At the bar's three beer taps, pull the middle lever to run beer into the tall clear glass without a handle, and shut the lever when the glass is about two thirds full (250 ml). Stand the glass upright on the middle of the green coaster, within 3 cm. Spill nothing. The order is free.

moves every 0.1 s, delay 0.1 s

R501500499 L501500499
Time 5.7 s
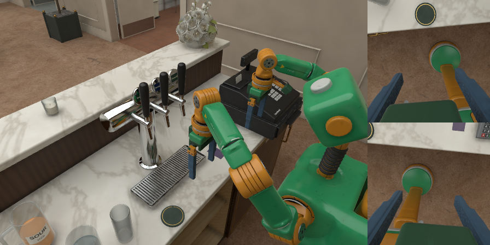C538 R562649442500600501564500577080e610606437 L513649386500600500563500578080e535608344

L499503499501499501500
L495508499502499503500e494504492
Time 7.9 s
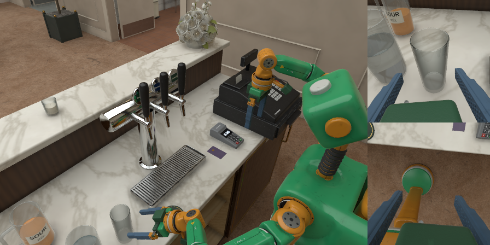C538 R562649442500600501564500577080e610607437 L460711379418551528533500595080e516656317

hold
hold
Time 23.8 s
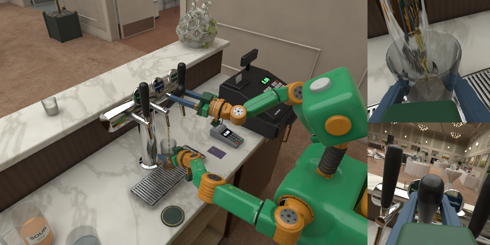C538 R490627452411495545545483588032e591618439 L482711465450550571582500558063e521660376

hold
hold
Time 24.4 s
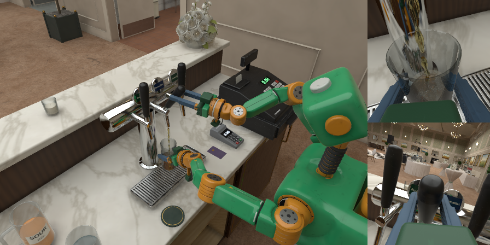C538 R490627452411495545545483588032e591618439 L482711465450550571582500558063e521660376

hold
hold
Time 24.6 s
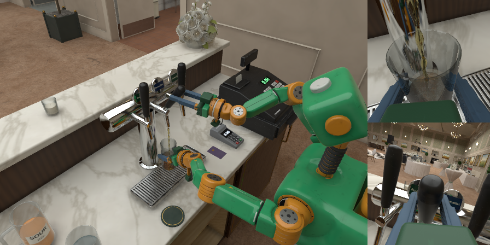C538 R490627452411495545545483588032e591618439 L482711465450550571582500558063e521660376

hold
hold
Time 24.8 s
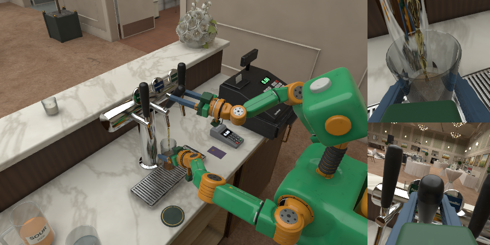C538 R490627452411495545545483588032e591618439 L482711465450550571582500558063e521660376

hold
hold
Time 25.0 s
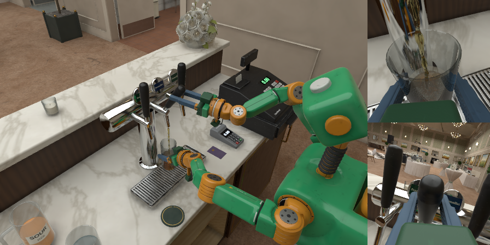C538 R490627452411495545545483588032e591618439 L482711465450550571582500558063e521660376

hold
hold
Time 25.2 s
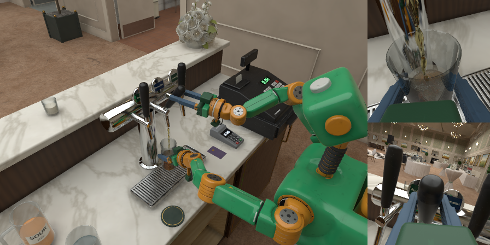C538 R490627452411495545545483588032e591618439 L482711465450550571582500558063e521660376

hold
hold
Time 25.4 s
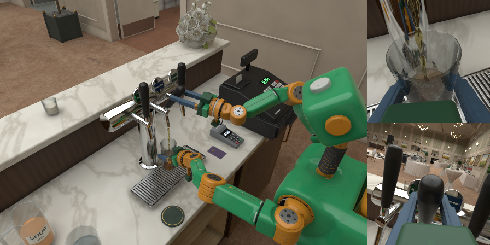C538 R490627452411495545545483588032e591618439 L482711465450550571582500558063e521660376

hold
hold
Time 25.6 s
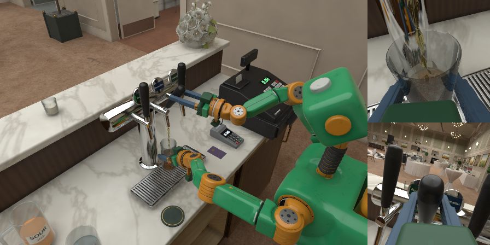C538 R490627452411495545545483588032e591618439 L482711465450550571582500558063e521660376

hold
hold
